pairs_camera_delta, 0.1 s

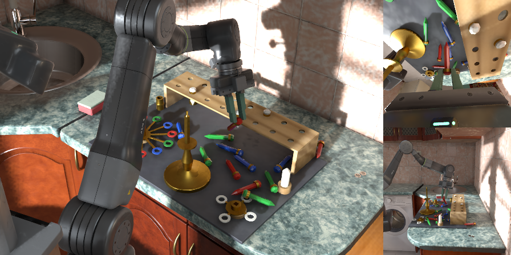R 124 -29 1430, 18 95 25, 86 -28 44, 20. Base. Camera 996, 0 -80 -60

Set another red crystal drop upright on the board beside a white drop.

position x=+18 y=-29 z=+6 rotation rx=-11.1 ry=-0.5 rz=-11.0 grip=-20 | base forward=+0 left=+0 turn_left=+0.0
